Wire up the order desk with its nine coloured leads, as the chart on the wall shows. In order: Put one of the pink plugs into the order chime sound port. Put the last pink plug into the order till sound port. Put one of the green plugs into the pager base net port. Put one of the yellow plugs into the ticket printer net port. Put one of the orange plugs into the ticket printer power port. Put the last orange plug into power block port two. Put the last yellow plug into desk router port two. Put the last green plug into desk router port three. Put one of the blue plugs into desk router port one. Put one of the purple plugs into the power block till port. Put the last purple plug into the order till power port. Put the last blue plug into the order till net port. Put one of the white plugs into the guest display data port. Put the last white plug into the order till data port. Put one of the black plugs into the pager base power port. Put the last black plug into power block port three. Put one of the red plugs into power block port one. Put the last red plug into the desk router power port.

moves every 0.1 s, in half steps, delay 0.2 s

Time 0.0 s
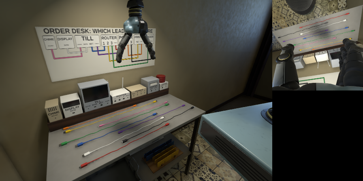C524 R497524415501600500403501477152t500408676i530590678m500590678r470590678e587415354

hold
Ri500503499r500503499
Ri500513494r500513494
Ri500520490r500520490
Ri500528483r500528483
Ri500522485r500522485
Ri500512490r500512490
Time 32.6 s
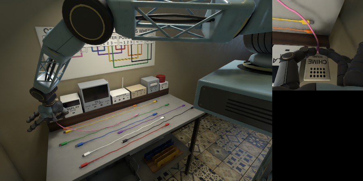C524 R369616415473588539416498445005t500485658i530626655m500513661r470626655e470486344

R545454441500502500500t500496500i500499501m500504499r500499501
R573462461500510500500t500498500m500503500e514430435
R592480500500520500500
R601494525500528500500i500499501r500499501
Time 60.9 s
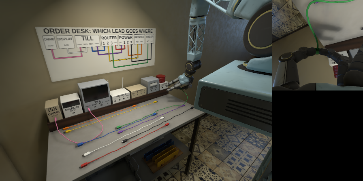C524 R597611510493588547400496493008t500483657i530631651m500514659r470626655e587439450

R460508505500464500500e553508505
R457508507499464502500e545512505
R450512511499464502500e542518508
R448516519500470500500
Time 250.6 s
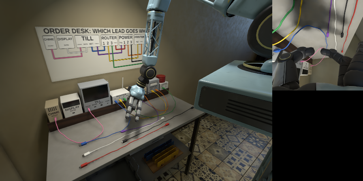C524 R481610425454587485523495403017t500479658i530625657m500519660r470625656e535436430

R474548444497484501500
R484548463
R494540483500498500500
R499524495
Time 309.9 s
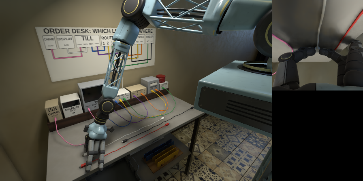C524 R431639370463587469555494416008t500482658i530613667m500514660r470609669e499474417

Rt500512493i500499501m500482489r500498501
Ri500496502m500481489r500497502
Rt500513492i500494504m500480488
Ri500498501r500497501
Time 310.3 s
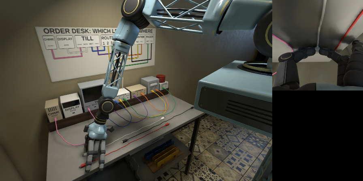C524 R431639370462587469555494416008t500482658i530614666m500514660r470606670e499474417

hold
Rt500514492i500501499m500479487r500498501
R499502502t500515491m500478486r500499501
hold
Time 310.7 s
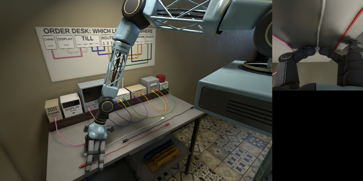C524 R432639369463588469555493417008t500482658i530610668m500514660r470602672e500475418

Rt500515490m500477485r500497502
Rt500516490i500499500m500476484
hold
Rt500517489m500475483r500497501
hold
Ri500499501m500474482r500497501
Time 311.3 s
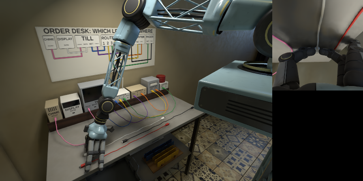C524 R432639369463587469555493416008t500482658i530610669m500514660r470600674e500475418

hold
hold
Rt500518488i500498501m500473481r500498501
hold
hold
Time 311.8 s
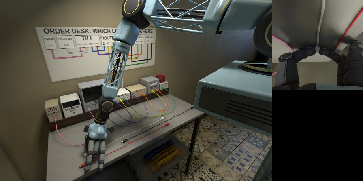C524 R432639369463587469554493416008t500482658i530610669m500514660r470597675e500475417

Ri500509494r500511494
Ri500514489r500517491
Ri500515488r500517490
Ri500507495r500516489
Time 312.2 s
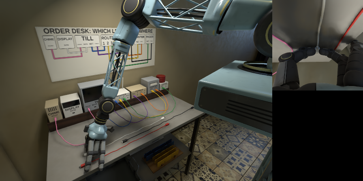C524 R432639369463587469554494416008t500482658i530611668m500514660r470597675e499474417

Ri500503497r500515488
Ri500501499
Ri500499502r500507494
Rr500504497
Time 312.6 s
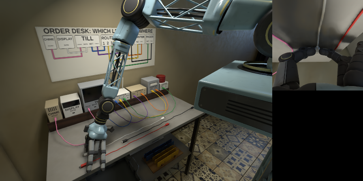C524 R432639369462587469555494416008t500482658i530623658m500514660r470618662e499474417

hold
hold
R499478502
R496452502500502500500
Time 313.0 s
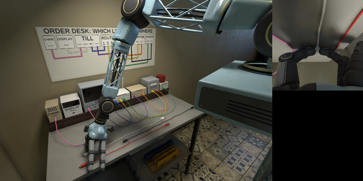C524 R432639369462587469555494416008t500482658i530622660m500514660r470626655e499474417

R493430508500514500500
R491424511500526500500e487408442
R486432513502532501500e481410425
R485444519503536499500e478424418
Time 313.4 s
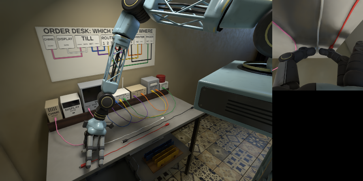C524 R431631371461587471551494414008t500482658i530621661m500514660r470626655e500465414

R483456522503538499500e479440421
R479462525502536501500e479450424
R481472526502536501500
R478476527503538499500
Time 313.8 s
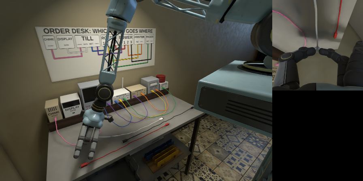C524 R428618375455588482527495404008t500482658i530621661m500514660r470626655e496449399

R477482528503538499500
R474484529503536499500
R476490530503538499500
R476492530503538499500
